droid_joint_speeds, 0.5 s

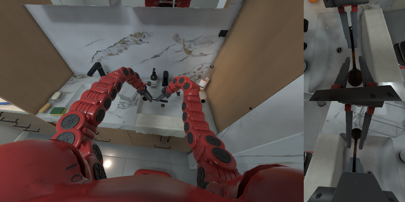R joints 12 21 -9 12 27 -36 -76, 683 15 96, 0 57 -82, 100 -1 0, 8. L joints 38 32 -23 -4 36 -26 88, 682 70 98, -1 -51 -86, -100 1 1, 28. Torso joints 698. Camera 161 8 738, 62 6 -79, 10 -99 0

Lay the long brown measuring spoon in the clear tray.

[0.00, 0.00, 0.00, 0.00, 0.00, 0.00, 0.00, 1.00, 0.03, 0.01, -0.02, -0.01, 0.02, 0.01, 0.00, 1.00, 0.000]
